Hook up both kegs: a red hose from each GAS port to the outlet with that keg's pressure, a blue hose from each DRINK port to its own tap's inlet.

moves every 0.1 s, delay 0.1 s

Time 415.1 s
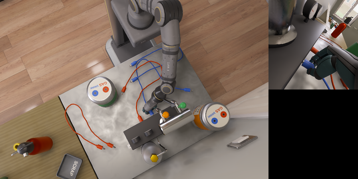C580 R518771267510597477411499454010t510527603i517552606m503547607e530675350

hold
hold
R507499496t507536481i499473487m501484491
R504500500t506530487i499478490m501486493
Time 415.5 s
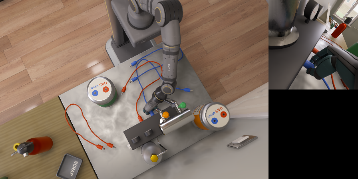C580 R518771267510597477411499454010t510527604i517552606m503547607e530676350

R502500502t505525490i499480492m501488494
R500500504t503518494i499486495m500491496
R500500503t500507498i500495499m500497499
R500500502t499500499i502500500m500501500
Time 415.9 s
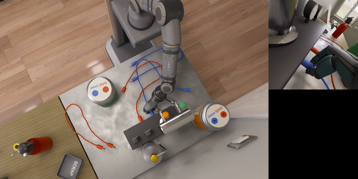C580 R518771267511597476412499453011t513526604i516553606m503547607e530674351

Rt498499500i501501500m501502500
Rt498499499i500501499m500502499
Rt499498499i500501499m500502499
Rt499495499i500504499m500507499
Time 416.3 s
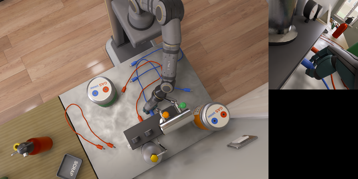C580 R519771268512596476412499453015t512525604i517555606m503549607e530674351

Rt500493501i500508500m500513499
Rt501495501i500506499m500510499
Rt501498501i500501500m500505500
R500498500t501499501i500499500m500502500
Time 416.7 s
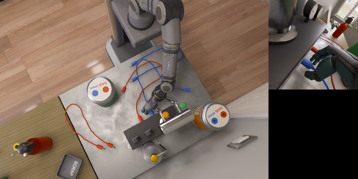C580 R518771268512597477412499452030t512519604i517562605m503561605e530674352

R499486501
R498474502t501499500
R492467503502501494500
R487469504505501488500
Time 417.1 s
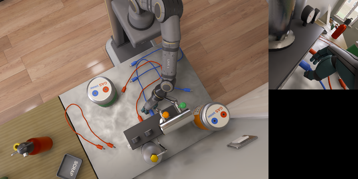C580 R518768268512597477412499452031t512518605i517561605m503562605e529672353

R480477504506502482500
R477485504506502479500m500499500
R475493504504503477500
R474498504502503476500
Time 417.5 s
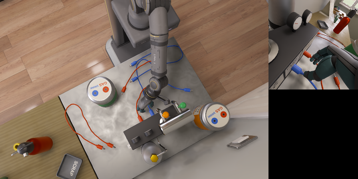C580 R513759270527594481412516455031t513517604i517561605m503562605e517666357

R474502504499504475500
R475505505497504476500
R476509506493506477500
R477513506490509480500
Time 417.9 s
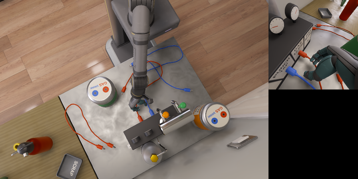C580 R505759272554582479420543458031t513517604i517561605m503561605e504664358

R479517507487512483500
R483519508485514487500
R487520510485516491500
R490520511485518495500
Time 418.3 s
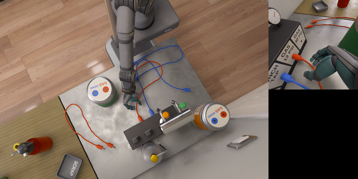C580 R499764274564566460423551462031t513517604i517561605m503561605e492665359

R494519512487520499500
R496518512488522502500
R499516513491523504500
R500514514494523506500
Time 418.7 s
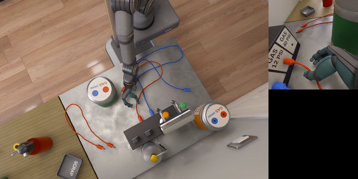C580 R497770277553557437416547472031t513517604i517561605m503561605e489667358

R501511516497523507500
R502509517500523508500
R503506518502523509500
R503504520504523509500
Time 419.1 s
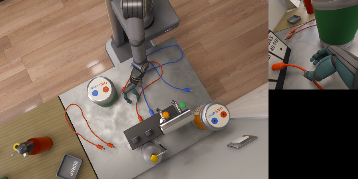C580 R496774282530557424409540494031t513517604i517561605m503561605e498668353

R503502521506523508500
R504500523508523507500
R505499523510523506500
R505497524511522506500
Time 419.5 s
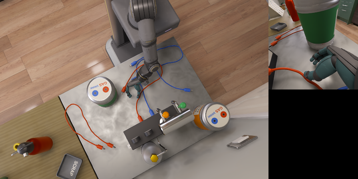C580 R496775289504564423407531521031t513517604i517561605m503561605e506668352

R505496524513522505500
R505494525514521504500
R505493524515521503500
R505493524515520502500
